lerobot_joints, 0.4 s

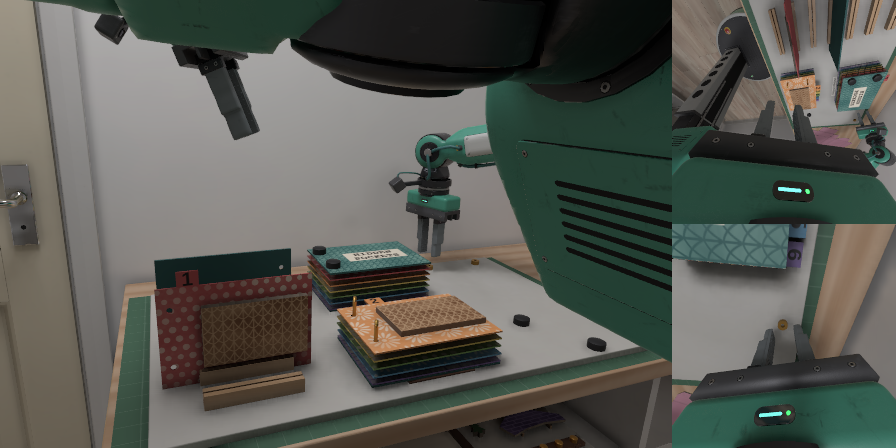R joints 76 22 -92 59 -97 78 -67, 737 -171 898, -1 1 -100, 97 26 -1, 29. L joints 105 69 -92 122 119 -86 120, 437 265 1176, -15 -34 -93, 92 -40 0, 28. Torso joints 720. Base. Camera -116 355 1211, 91 -33 -26, -34 -94 2
{"right_j1.pos": 76.4, "right_j2.pos": 22.0, "right_j3.pos": -91.7, "right_j4.pos": 59.0, "right_j5.pos": -96.6, "right_j6.pos": 77.6, "right_j7.pos": -67.3, "right_grip.pos": 26, "left_j1.pos": 104.5, "left_j2.pos": 69.0, "left_j3.pos": -91.5, "left_j4.pos": 121.6, "left_j5.pos": 119.2, "left_j6.pos": -86.4, "left_j7.pos": 120.1, "left_grip.pos": 25, "t1.pos": 719.7, "forward.pos": 0.0, "left.pos": 0.0, "turn_left.pos": 0.0}

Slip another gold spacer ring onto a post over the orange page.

{"right_j1.pos": 75.8, "right_j2.pos": 21.7, "right_j3.pos": -92.0, "right_j4.pos": 58.3, "right_j5.pos": -97.0, "right_j6.pos": 76.9, "right_j7.pos": -67.6, "right_grip.pos": 26, "left_j1.pos": 104.5, "left_j2.pos": 69.0, "left_j3.pos": -91.5, "left_j4.pos": 121.6, "left_j5.pos": 119.3, "left_j6.pos": -86.4, "left_j7.pos": 120.1, "left_grip.pos": 25, "t1.pos": 719.8, "forward.pos": 0.0, "left.pos": 0.0, "turn_left.pos": 0.0}
